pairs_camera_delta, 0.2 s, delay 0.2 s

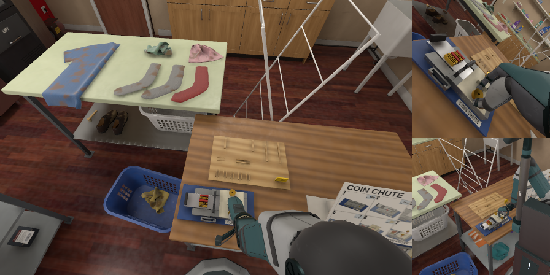R 99 296 715, 0 57 82, -5 -82 57, 11, tips 10 27 124, 18 61 125, 7 45 71. Base. Head 85 55. Camera 825, 0 -57 -82

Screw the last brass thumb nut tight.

position x=+0 y=+0 z=-1 rotation rx=-0.1 ry=+0.0 rz=+0.0 grip=+7 thumb thumb_x=+4 thumb_y=-5 thumb_z=+0 index index_x=-3 index_y=+6 index_z=+0 middle middle_x=+0 middle_y=+0 middle_z=+0 | base forward=+0 left=+0 turn_left=+0.0 | head pan=-0.1 tilt=+0.0
